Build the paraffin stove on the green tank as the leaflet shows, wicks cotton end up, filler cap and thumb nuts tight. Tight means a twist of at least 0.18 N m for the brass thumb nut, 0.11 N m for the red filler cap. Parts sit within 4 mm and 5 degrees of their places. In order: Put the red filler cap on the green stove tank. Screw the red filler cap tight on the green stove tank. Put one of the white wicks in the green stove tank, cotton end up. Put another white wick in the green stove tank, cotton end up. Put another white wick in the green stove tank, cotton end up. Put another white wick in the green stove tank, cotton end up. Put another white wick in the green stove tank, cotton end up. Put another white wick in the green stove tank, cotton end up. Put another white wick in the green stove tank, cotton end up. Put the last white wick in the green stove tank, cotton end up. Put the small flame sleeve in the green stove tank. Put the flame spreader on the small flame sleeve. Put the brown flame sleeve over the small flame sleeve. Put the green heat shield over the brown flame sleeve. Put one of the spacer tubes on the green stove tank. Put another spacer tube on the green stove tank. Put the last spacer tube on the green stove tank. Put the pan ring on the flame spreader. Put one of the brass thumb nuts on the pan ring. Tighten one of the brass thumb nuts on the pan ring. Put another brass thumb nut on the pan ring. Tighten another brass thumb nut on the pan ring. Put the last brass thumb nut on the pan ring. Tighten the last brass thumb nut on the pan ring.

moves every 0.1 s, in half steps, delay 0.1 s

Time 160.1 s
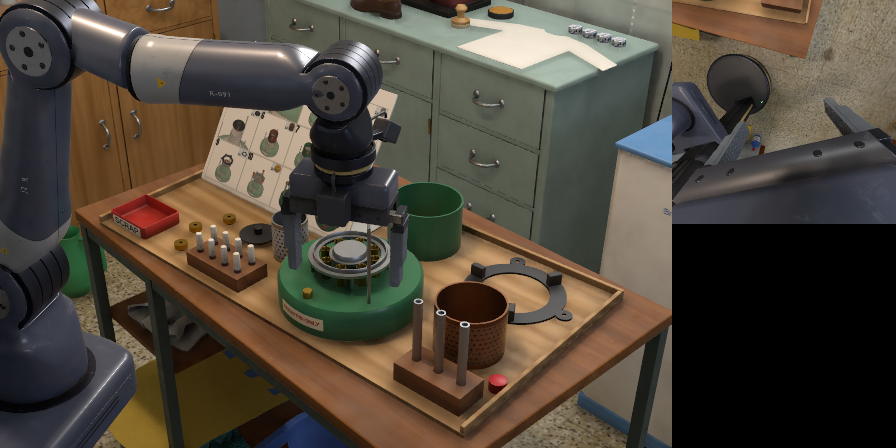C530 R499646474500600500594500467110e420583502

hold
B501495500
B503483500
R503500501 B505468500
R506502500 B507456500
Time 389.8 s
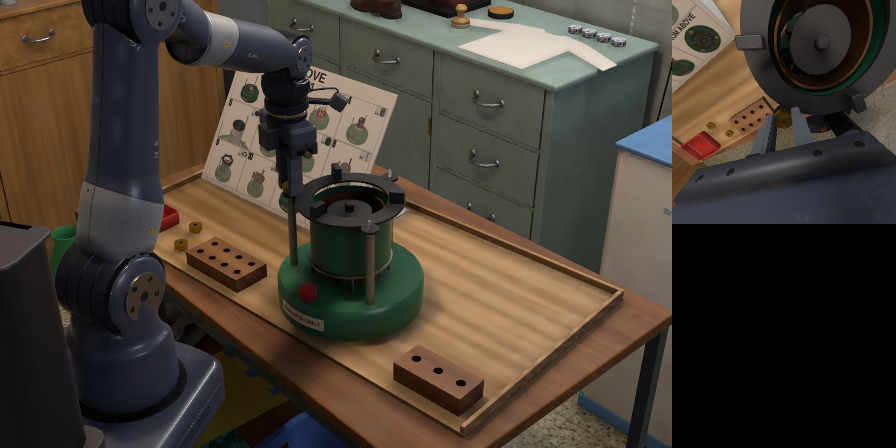C530 R478681588499600499546500411024e437581527

hold
hold
hold
hold
R502500499500540500500
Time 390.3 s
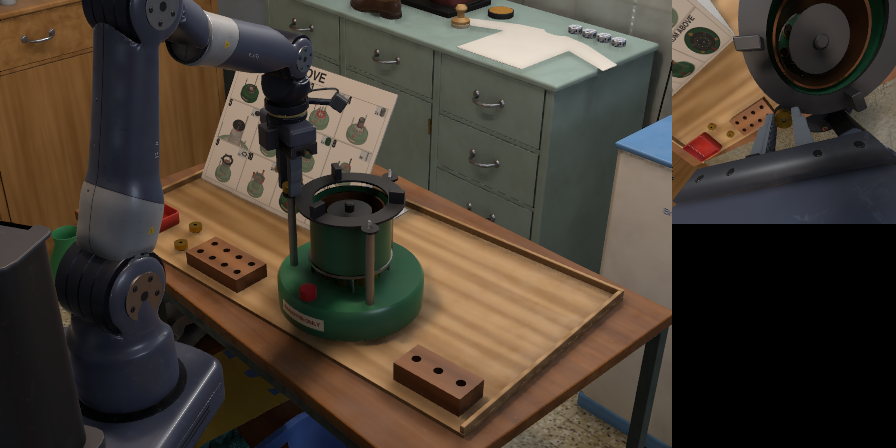C530 R478681588499600499549500413024e437581527

R502500499500582500500
R502500499500596500500
R499500498498596501500
R499500498498586501500
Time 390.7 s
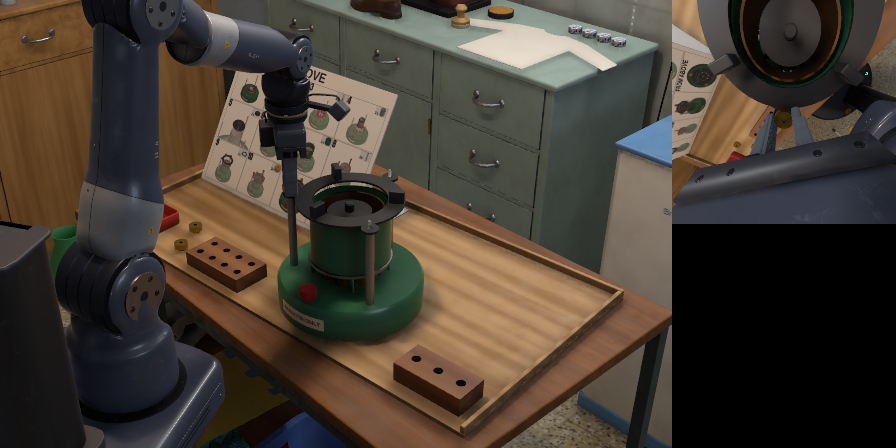C530 R478681589499600500504500400024e437581527

R499500498499566498490
R501500497499540498490
R499500498500514500490
hold
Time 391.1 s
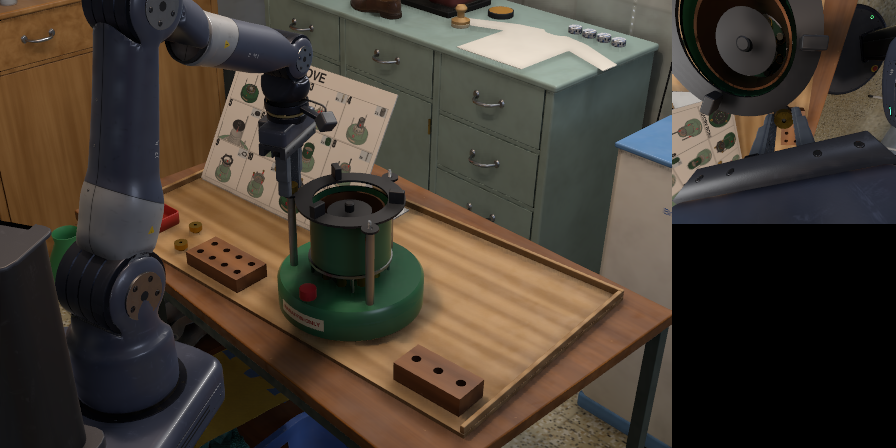C530 R478681589500600499457499410025e437581527

hold
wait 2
R499500498500500500514
R499500498500500500508
hold
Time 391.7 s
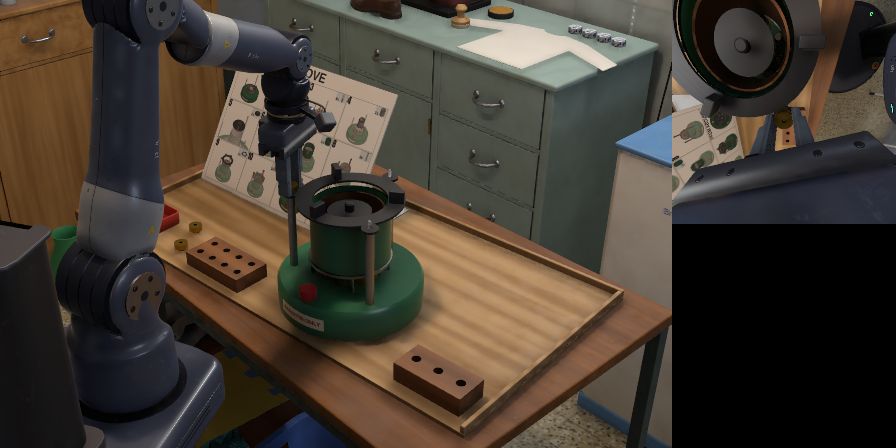C530 R478681588499600499456499410029e437581527

R500498500
hold
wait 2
R502484499
R500468500500498500504
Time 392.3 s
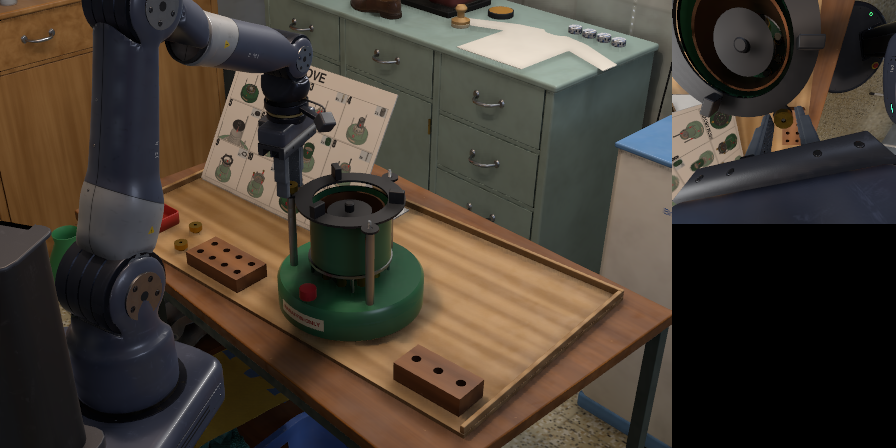C530 R478681588499600499456499410033e437581527

R489458506500492500500
R475458514500484500500
R453478530500470500500
R434504544501458502500
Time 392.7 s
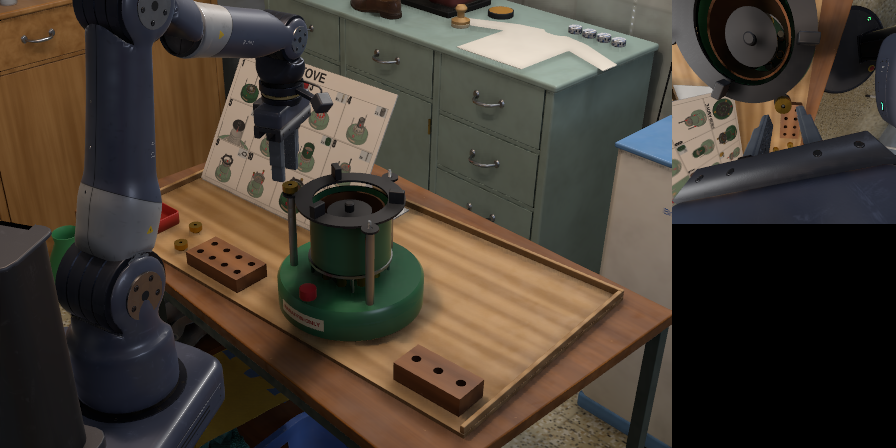C530 R476673590500600499462499408037e435580525

R424522551501444502500
R422534552502436499504
R424542551502430499500
R425546549501424502500
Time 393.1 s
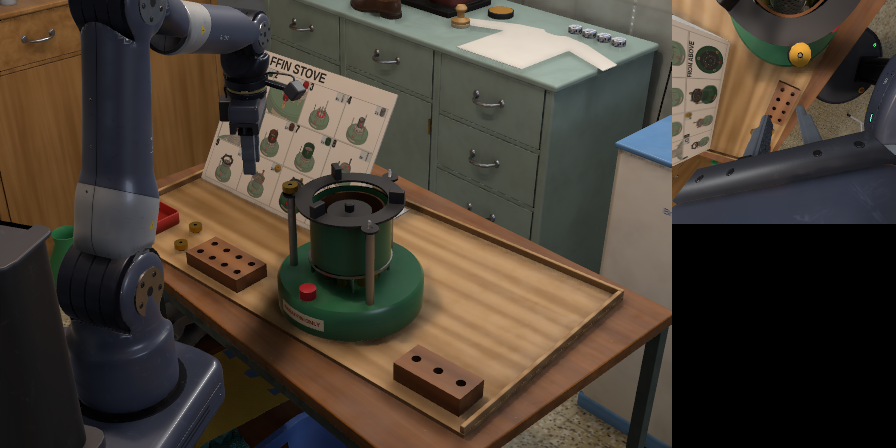C530 R460677601500600499501499400040e432581530

R427550548501420502500
R431554547502420499500
R431560547502420499500
R432562545501420502500
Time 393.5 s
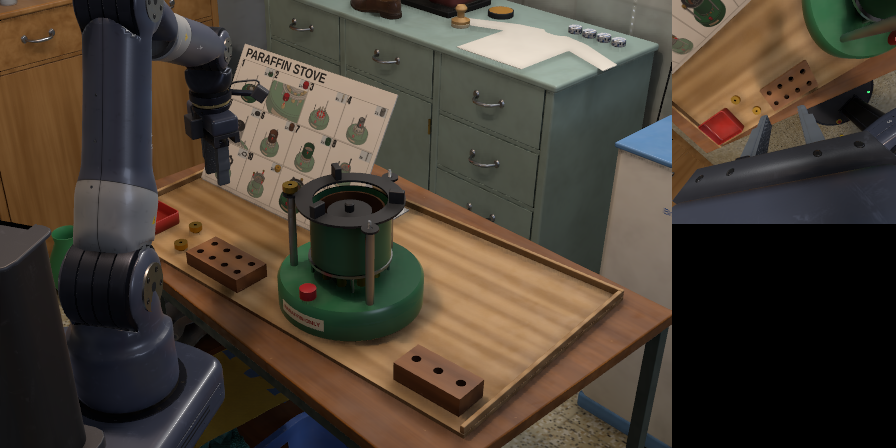C530 R444688612500600499557499418041e430585542

R437566541501424502500
R444570537503430501500
R451574532502436499500
R458578528500442500500
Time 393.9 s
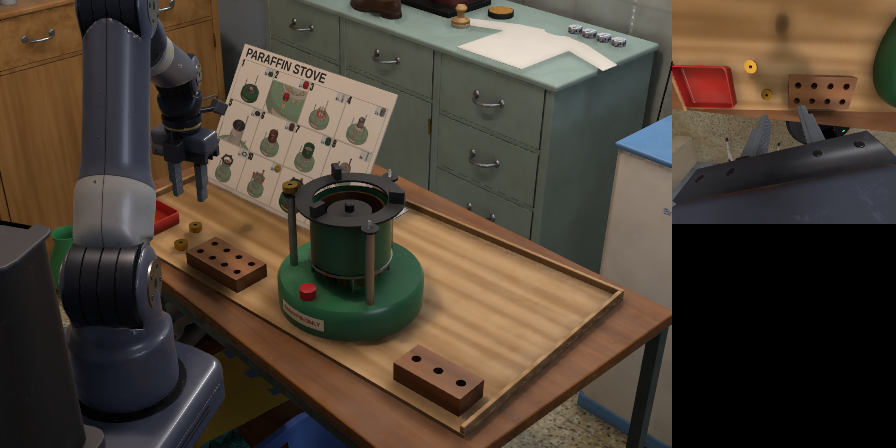C530 R428705623500600500595500469041e425594559

R472572517501456502500
R486560509503470501500
R494544502502480499500
R498528501500488500500
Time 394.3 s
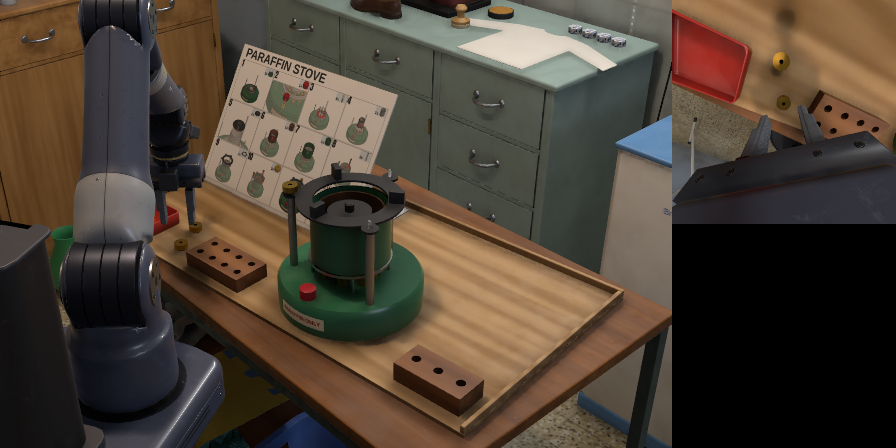C530 R423719626500600499600500497041e423600566

R500512500
hold
hold
hold
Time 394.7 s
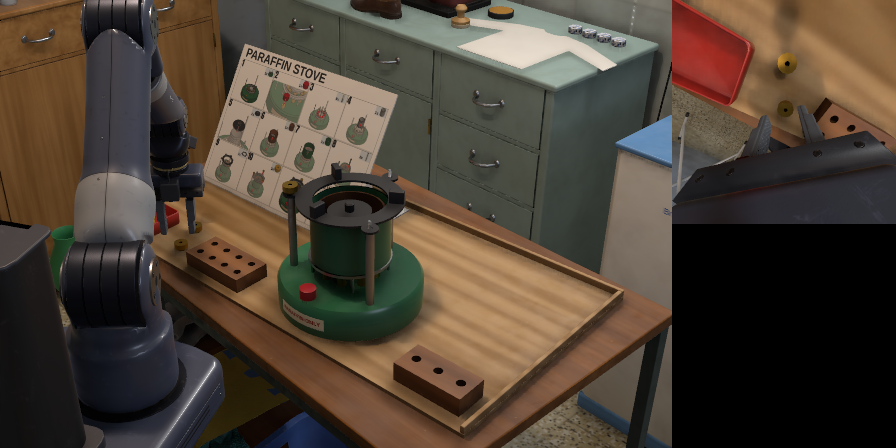C530 R423723627500600499600500502041e423602569

R501498497
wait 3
R501498497
hold
hold
R503508497
R503518497502500499500
R503528497
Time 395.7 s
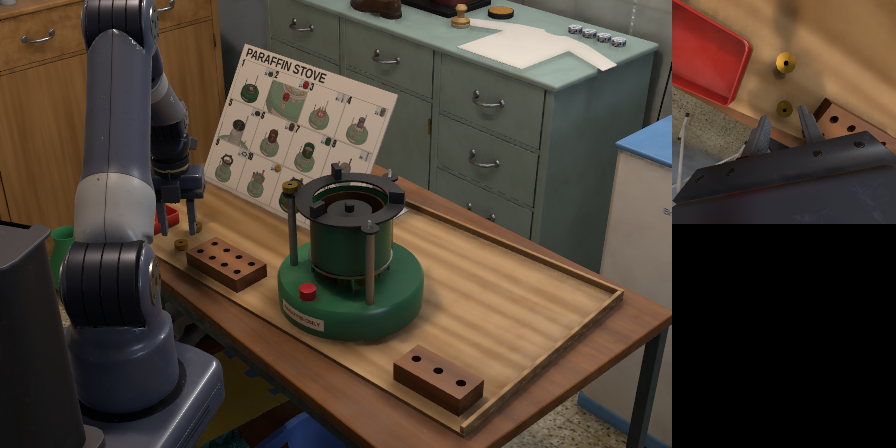C530 R423725626501600500600500502041e423603569

R501534497
R501530497
R502518499
hold
